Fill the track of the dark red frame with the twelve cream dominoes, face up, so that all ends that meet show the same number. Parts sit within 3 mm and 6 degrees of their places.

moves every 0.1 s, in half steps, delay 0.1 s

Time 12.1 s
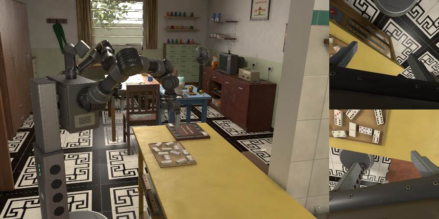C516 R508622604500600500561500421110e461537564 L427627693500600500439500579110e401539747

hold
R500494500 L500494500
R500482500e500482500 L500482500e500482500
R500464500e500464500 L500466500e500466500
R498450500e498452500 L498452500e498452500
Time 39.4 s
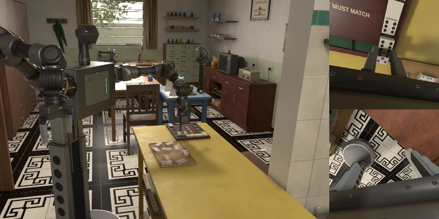C516 R401601501500600500458500409110e344516523 L532673709500600500523500403026e506572754

L498524500498500500500
L498528500
L500522500
L500514498
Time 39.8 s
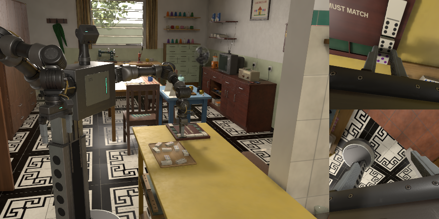C516 R401601501500600500458500409110e344516523 L532678709500600500523500403026e506574753

L498508500
L500504500
hold
hold
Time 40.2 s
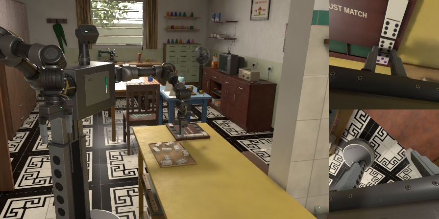C516 R401601501500600500458500409110e344516523 L532679709500600500523500403026e506576753

hold
L500500500500500500512
hold
hold
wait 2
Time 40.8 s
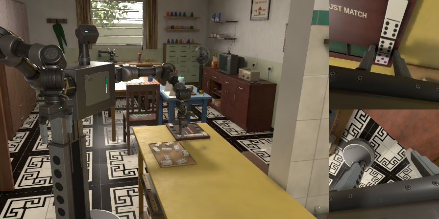C516 R401601501500600500458500409110e344516523 L532679709500600500523500403038e506576753

hold
L500490500
L500472500
L497456490500496500500e498472502
L491454473500486500500e505470487
L484462445500470500500
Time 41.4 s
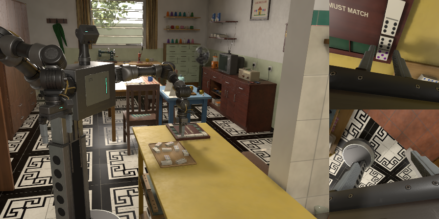C516 R401601501500600500458500409110e344516523 L532675708500600499524499403038e506573753

L475474414500454500500
L466488393502442502500
L465494381500438502500
L465498377500434500500
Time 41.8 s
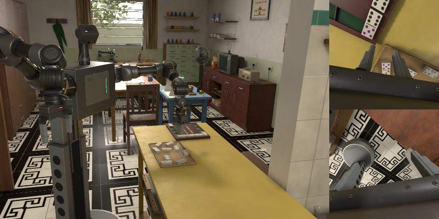C516 R401601501500600500458500409110e344516523 L527669693500600500551500414038e510571744

L463502379500434500500e525508397
L463500379500434500500
L463500381500434500500
L463500379500434500500
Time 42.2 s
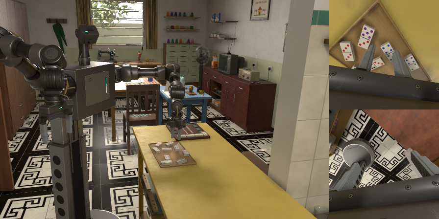C516 R401601501500600500458500409110e344516523 L519669668500600500584500445038e515573722

L463502379498434500500
L463508381498436500500e491508384
L465516385500436500500e481506381
L471522403500446500500e479512398
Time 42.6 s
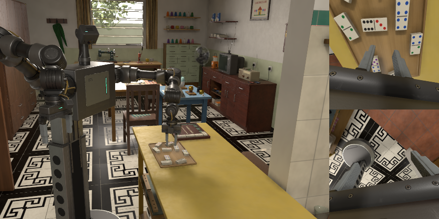C516 R401601501500600500458500409110e344516523 L511669643500600500599500489038e514576699

L478524428500460500500
L488518459498476500500
L496506482
L500502498
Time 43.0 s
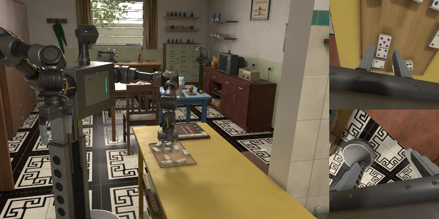C516 R401601501500600500458500409110e344516523 L506674627500600500598500519038e510580682

hold
L500500502500500500500
L500500500
L500502500
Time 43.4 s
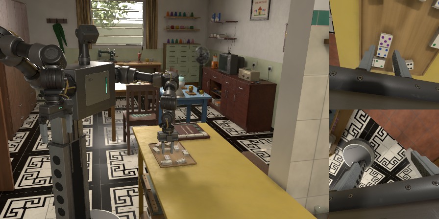C516 R401601501500600500458500409110e344516523 L506674627500600500598500520038e510580682

L500516500
L500530500
L500534500
L500526500
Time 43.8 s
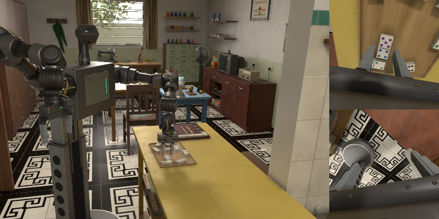C516 R401601501500600500458500409110e344516523 L506677627500600500598500520038e510582682

L500516502
L500508502
hold
L500502500
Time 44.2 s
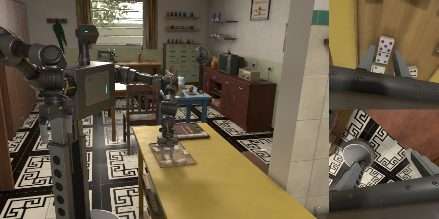C516 R401601501500600500458500409110e344516523 L506681627500600500598500520038e509585682

L500500500500500500462
hold
hold
L500500500
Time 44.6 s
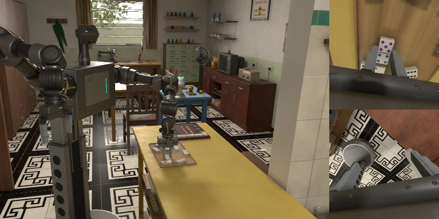C516 R401601501500600500458500409110e344516523 L506681627500600500598500520027e509585681

hold
hold
L500480500
L500462502500502500500
L504452516500514500500
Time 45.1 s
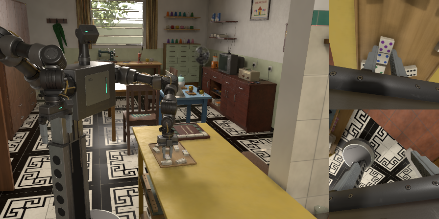C516 R401601501500600500458500409110e344516523 L506679627500600500598500519026e510584682

L505454532500530500500
L510460555500552500500e518454550
L514468577500572500500e518454570
L518482591500584500500e515460579
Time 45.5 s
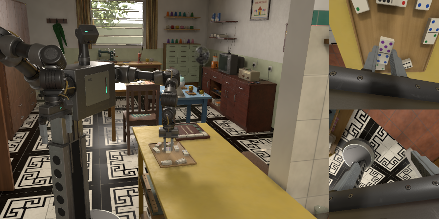C516 R401601501500600500458500409110e344516523 L508670635500600500600500492026e512576688

L518494593500588500500
L518500593500590500500
L518502595502590500500
L520500594502592500500
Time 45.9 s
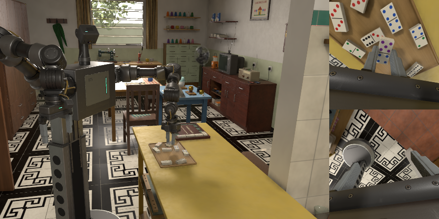C516 R401601501500600500458500409110e344516523 L512669654500600499576500435026e515570705

L518500593502592500500
L518498593500590500500e493478581
L518498595500592500500e487482586
L518500595500592500500e484498590
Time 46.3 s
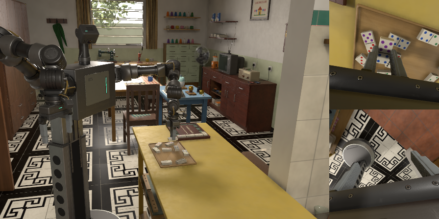C516 R401601501500600500458500409110e344516523 L516668673500600500522500402026e514567722

L516502593500590500500e480510591
L518498591500590500500e476514591
L518502595502592500500e472514590
L520500594502592500500e467510588
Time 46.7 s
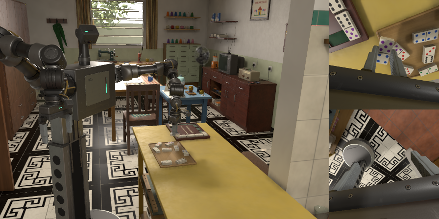C516 R401601501500600500458500409110e344516523 L520669692500600500459500409026e511567741

L518500593500590500500e464512578
L518508591500590500500
L517518585500584500500
L513522567500566500500e473522547
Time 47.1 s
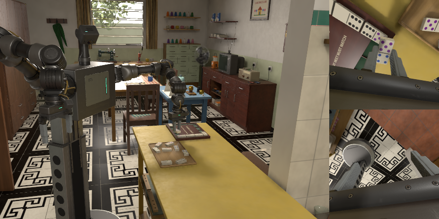C516 R401601501500600500458500409110e344516523 L524670711500600500413500451026e503570758

L509522545500546500500e481522532
L504514522502524498500e492512515
L503504506
hold
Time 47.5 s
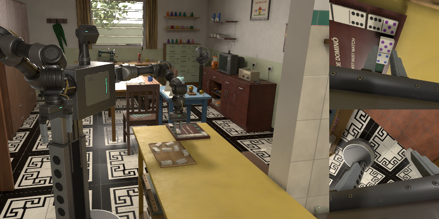C516 R401601501500600500458500409110e344516523 L525674719500600500403501477026e499573765

hold
L500512500
L500524500
L500526500
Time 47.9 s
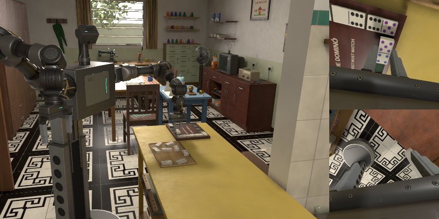C516 R401601501500600500458500409110e344516523 L525675719501600500403501477026e500574765

L500520500
L500514500
L498510500
hold
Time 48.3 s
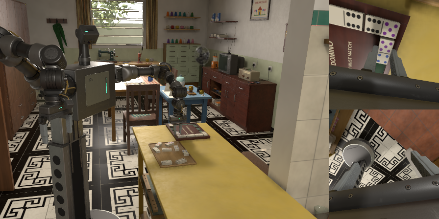C516 R401601501500600500458500409110e344516523 L525679719501600500403501477026e500576764

hold
L500500500498502502500
hold
L500500500500500500500
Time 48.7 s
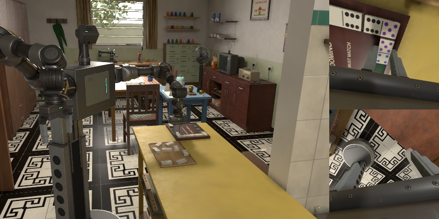C516 R401601501500600500458500409110e344516523 L525679719500600500403500478026e500576764

hold
hold
L500500500500500500512
hold
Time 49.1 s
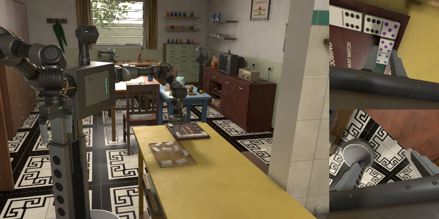C516 R401601501500600500458500409110e344516523 L525679719500600500403500477026e500576764

hold
hold
L500496500
L500480500
L500462496
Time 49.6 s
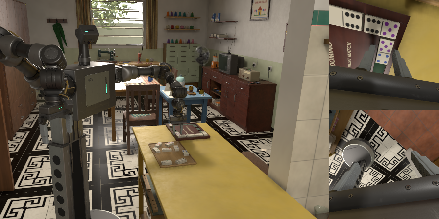C516 R401601501500600500458500409110e344516523 L525679719500600500403500477038e500576764

L498454482
L498456460500502500500
L494468430500504500500
L493480402500506500500
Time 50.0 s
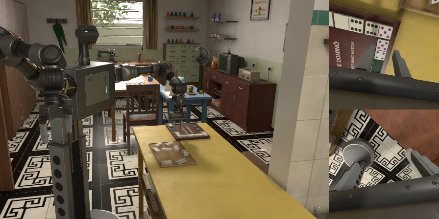C516 R401601501500600500458500409110e344516523 L525670714500600500402500478038e501572763

L492492386500506502500e546492408
L493498382500506502500e545496397
L493500380500506500500e540496391
L491504382500506500500
